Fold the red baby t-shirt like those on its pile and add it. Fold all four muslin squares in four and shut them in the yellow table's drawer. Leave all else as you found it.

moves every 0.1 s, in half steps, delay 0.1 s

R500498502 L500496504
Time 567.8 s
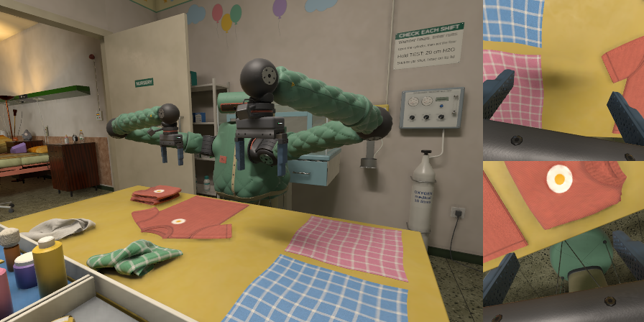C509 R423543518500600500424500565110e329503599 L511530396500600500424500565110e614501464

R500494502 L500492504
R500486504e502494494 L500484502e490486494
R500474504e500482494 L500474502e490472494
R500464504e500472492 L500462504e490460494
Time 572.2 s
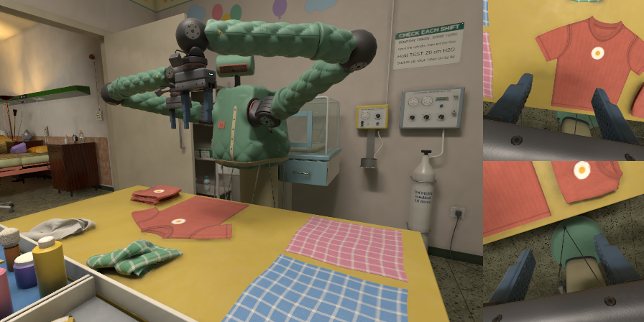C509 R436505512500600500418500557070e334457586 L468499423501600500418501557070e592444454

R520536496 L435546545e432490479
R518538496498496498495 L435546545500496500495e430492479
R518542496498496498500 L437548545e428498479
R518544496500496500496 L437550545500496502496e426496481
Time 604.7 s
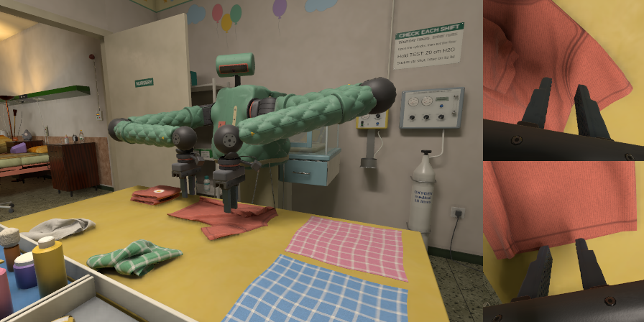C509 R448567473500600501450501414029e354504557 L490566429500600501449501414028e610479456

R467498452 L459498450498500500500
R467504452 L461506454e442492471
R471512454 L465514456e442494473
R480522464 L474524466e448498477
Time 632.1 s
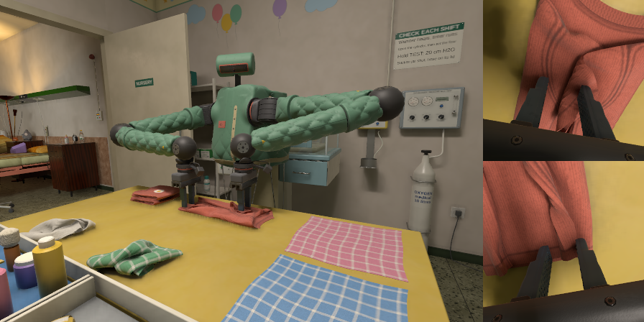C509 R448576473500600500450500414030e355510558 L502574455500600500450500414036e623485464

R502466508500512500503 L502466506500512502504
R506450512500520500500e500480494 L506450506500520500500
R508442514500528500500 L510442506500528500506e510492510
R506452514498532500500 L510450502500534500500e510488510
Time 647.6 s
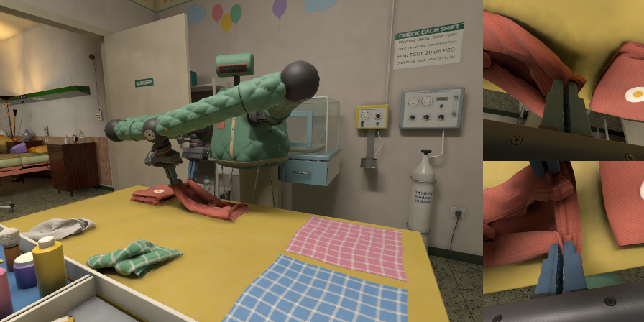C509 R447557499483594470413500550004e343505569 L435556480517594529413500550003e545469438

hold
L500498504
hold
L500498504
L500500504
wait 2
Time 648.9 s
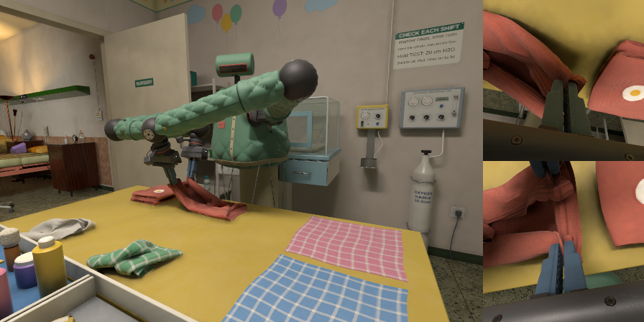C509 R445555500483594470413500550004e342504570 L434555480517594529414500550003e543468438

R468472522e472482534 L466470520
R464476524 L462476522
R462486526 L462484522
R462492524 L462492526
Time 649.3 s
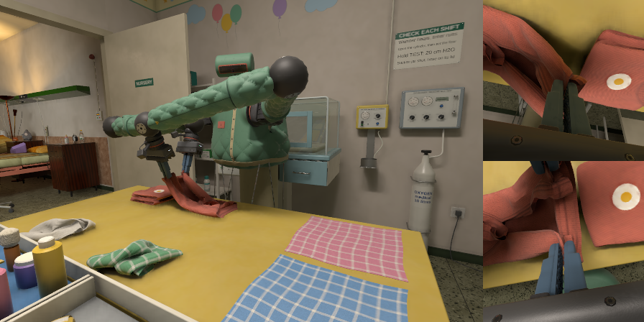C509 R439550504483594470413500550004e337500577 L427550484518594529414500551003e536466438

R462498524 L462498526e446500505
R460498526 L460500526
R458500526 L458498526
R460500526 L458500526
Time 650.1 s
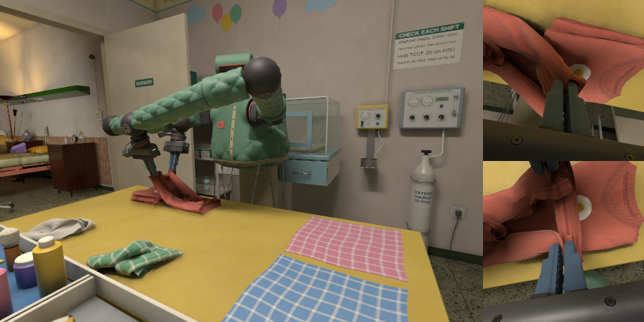C509 R422550514483594470413500550004e326498597 L410551494518594529414500551003e517465441

R464512524 L462512524
R464518524 L464518522e448514511
R468524520 L470526520
R472528518 L472528518
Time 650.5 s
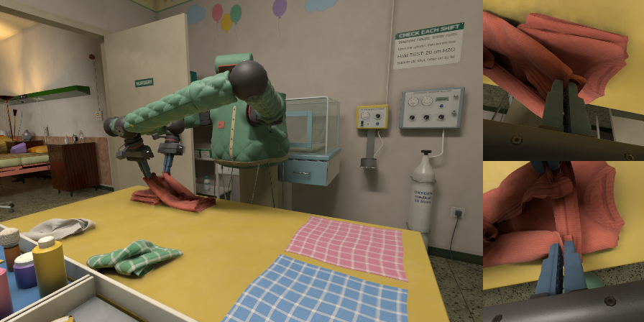C509 R415554519483594470413500550004e322500607 L402554499518594529414501551003e507467442

R478534516 L476534516
R482536512 L482536512
R488534510 L488536508
R492530506e500518514 L494530506
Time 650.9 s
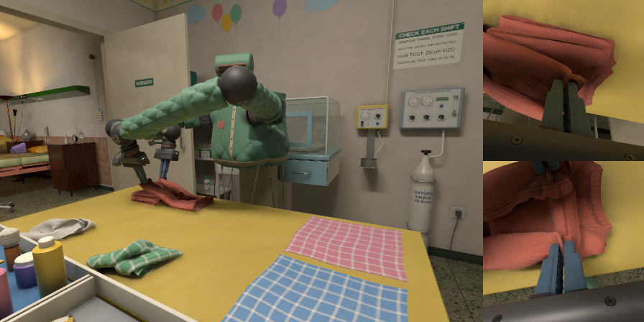C509 R409561522483594470413500550004e320504615 L397561502518594529414501551003e500471444

R498522504e500508506 L498522504
R500514502e500506504 L500514502
Re502508502
hold
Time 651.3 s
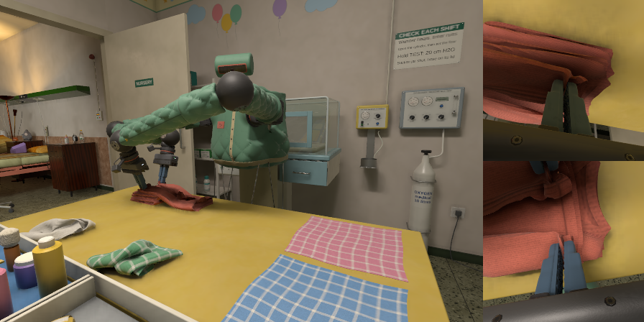C509 R408566523483594470413500550004e320506617 L395566503518594529414500551003e498474444

hold
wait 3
R504498500 L504496498
R506498498
hold
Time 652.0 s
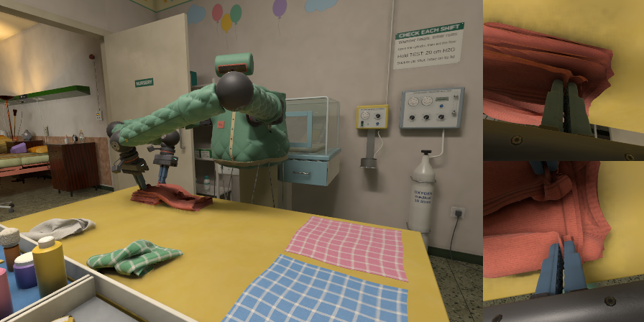C509 R408566523483594470413500550004e320506617 L396567502518594529414500551003e498474444

hold
R502498502
hold
R496498504 L498498504
R492500506 L492500506
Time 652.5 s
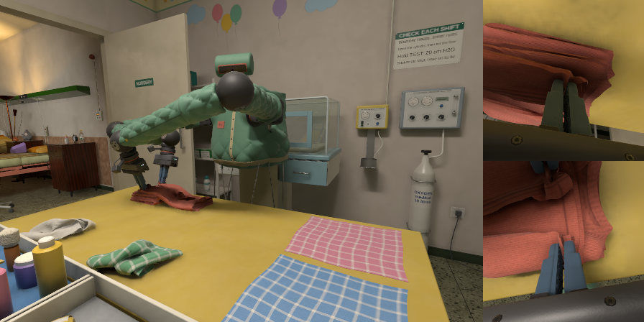C509 R408567523483594470413500550004e320507617 L396566502518594529414500551003e498474444

R488500510 L488500508500498500500
R488500510502502502500 L488500510
R492502508 L492502508
R498506504500500500508 L498504504500500502508
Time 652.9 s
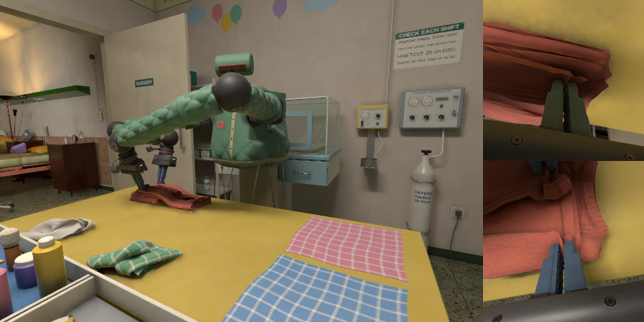C509 R405567524483594471414500551004e319507620 L393567504518594529414501550003e496475445

R496504504 L498504502
R494502506500500500519 L494502504500500500520
R492502506 L492500508
R492500506500500500512 L492500508500500500513e482508506
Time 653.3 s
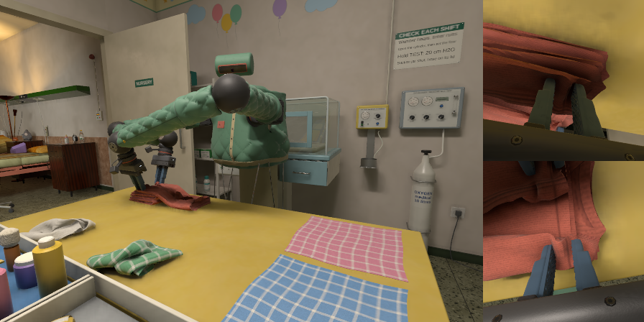C509 R404568525483594471414500551024e319507622 L392568504517594529414500550023e495476445

R490500506 L492502508e482508506
R492500506 L492502506e482510506
R496500504 L496500506500500500497e488508504
R500498502
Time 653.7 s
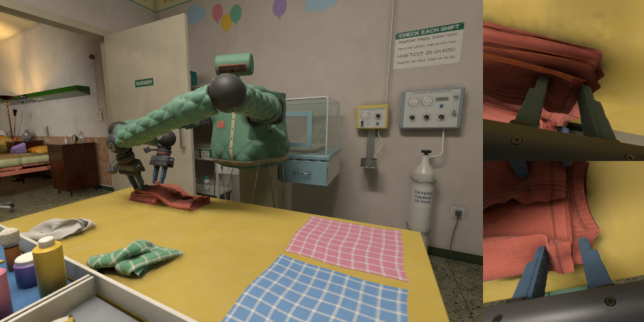C509 R402568526483594470414500551036e318507625 L390568506518594529414501550036e492475446

L500500502500500502509
hold
hold
hold
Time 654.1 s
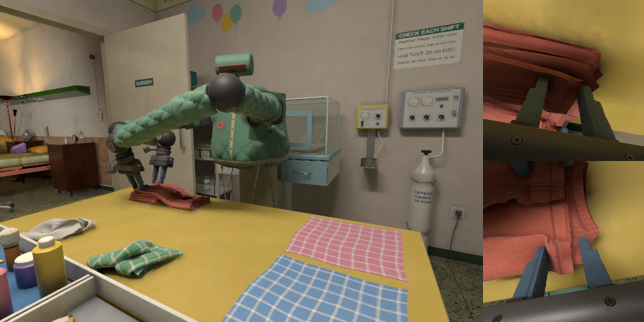C509 R402568526483594470414500551036e318507626 L389568506517594529414500550036e492475447

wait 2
R504484500 L504484498
R508466500e500482490 L508466496
R514446498500500502500e500470482 L514444492502500500500
R524436494e504464468 L522436488502500500500
R544454481 L540452478
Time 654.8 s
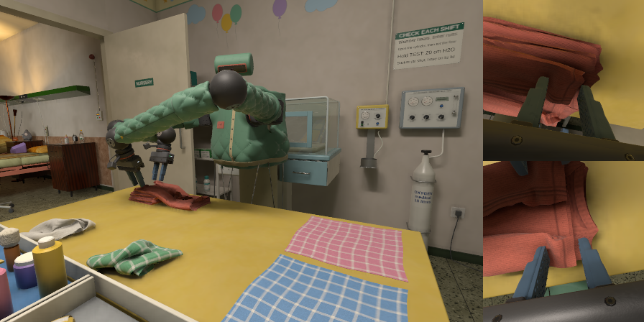C509 R402562526483594470414500551036e318503624 L390562505517594530414500550035e494472446

R558478471 L556478465
R566496465 L566496459e560506481
R568500463502500500497 L568502459500500500497e560504483
R568502465 L566500461e560502485
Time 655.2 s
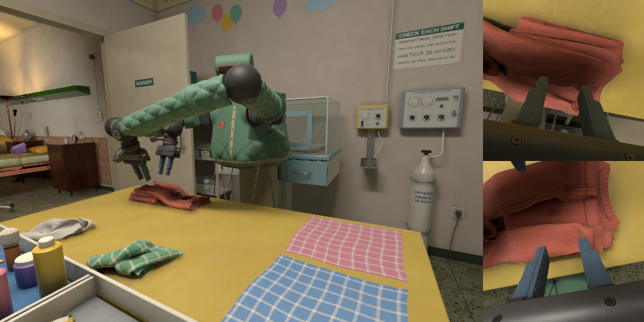C509 R413556521482594471414500551036e321501610 L400556498517594530414500550035e506469442

R568502467 L566500463500500500496
R566502467 L568500463
R566500467 L566500463
R566502465e541510428 L566500463e562508491
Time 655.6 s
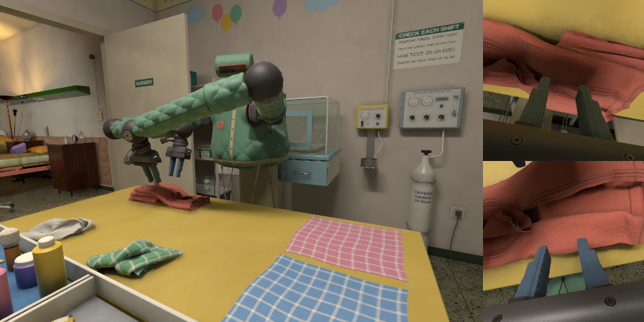C509 R427557513482594472414499551033e329503592 L414557490517594530414499550031e521469439

R566502465 L564502463e562506493
R566502465498500500497 L566502463e562508495
R564504467 L564504463e558508497
R564506469 L564506465
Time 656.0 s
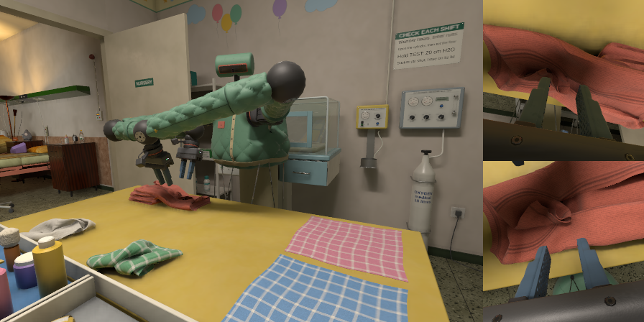C509 R441558505482594471414499551033e338505576 L428558482517594530414499550031e537469438

R562512471 L560512467
R556528473 L554528467
R548542477 L546542473
R536548484 L536548480
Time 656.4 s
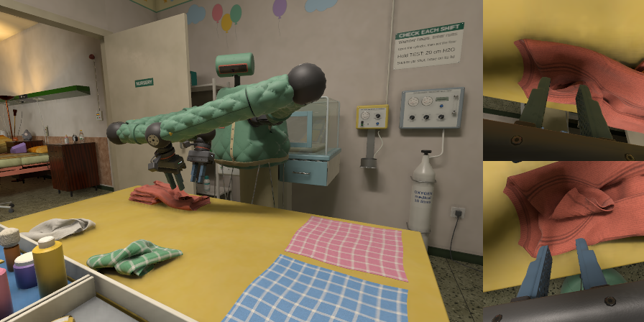C509 R453562499482594471414499551030e348509564 L441561474517594530414499550031e550472438

R526544488e524526482 L528544486e510522498
R518530494 L518530492
R512518498 L512518496
R508510500 L506510500
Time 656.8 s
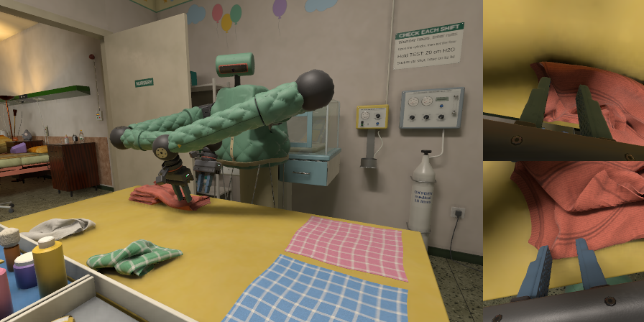C509 R459571495482594471414499551030e354514559 L447571470517594530414499550031e555476438

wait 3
L500496502
hold
R498496504 L498496504
hold
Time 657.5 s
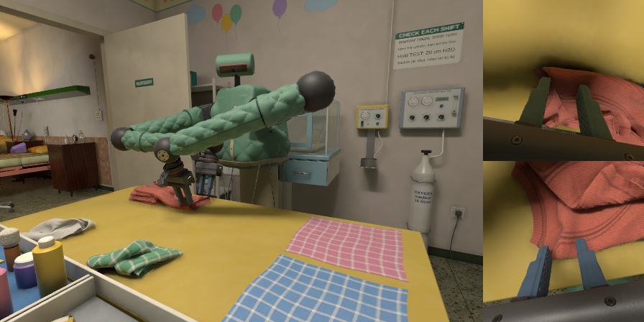C509 R460572495482594471414499551030e355515559 L448572469517594530414500550031e556476438

R498496504 L498496504
hold
hold
R500502504 L500500502
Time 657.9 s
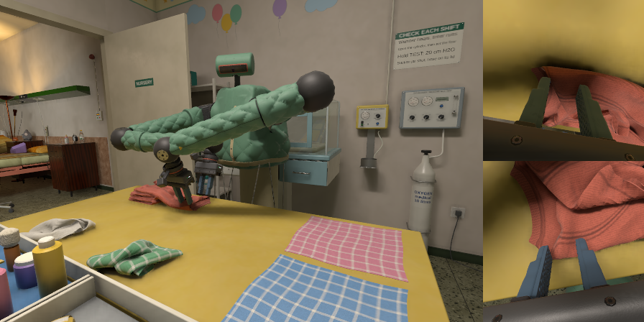C509 R460572495482594471414499551030e354515559 L447572470517594530414500550031e555476438

R498506506500498500503 L498504502
R498510506 L496510502
R498512508 L494514502
R500512508 L496512502
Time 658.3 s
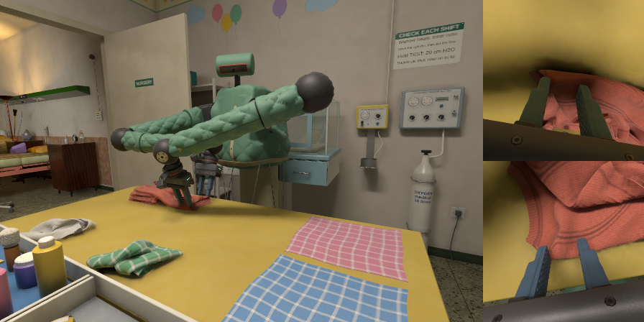C509 R460574496482594471413499550033e354516560 L447574470517594530414499550031e555477438

R500510506 L498510502498500500500
R500508504 L498506502
R498504504 L498504504
hold
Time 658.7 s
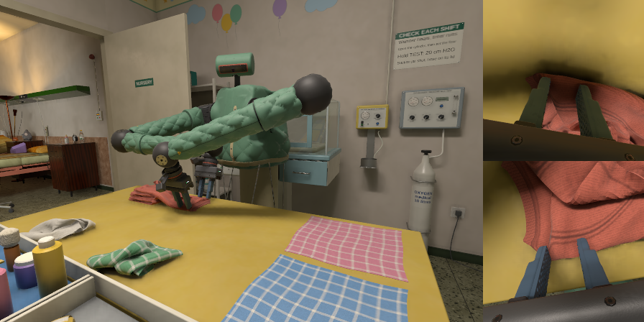C509 R460577496482594471413499550033e354518560 L446576470517594530414500550031e553478437

hold
R500498504
hold
L500498502
hold
hold
L500498502
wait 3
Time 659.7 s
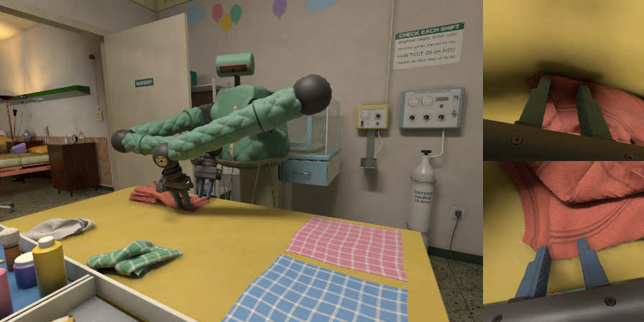C509 R460577497482594471413499550033e354518561 L446577470517594529414500550031e553479437

R500498502 L500498504
R500500502 L500500504
R500502500 L500502504
R498502500 L502502504
R498502502498500500492 L500502506500500500493
R496502504 L496504506
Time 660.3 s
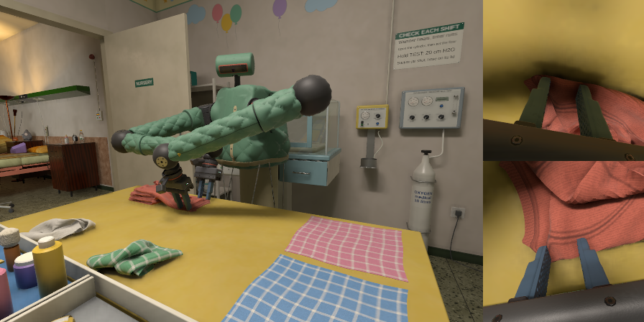C509 R459578496482594471413499550033e354518561 L446578470517594529414500550031e553479437

R492504504500500500490 L494502508500500500490
R490504504500500500494 L494500508500500498493
R490504506500500500490 L494502508500500498490
R492502506 L494502508
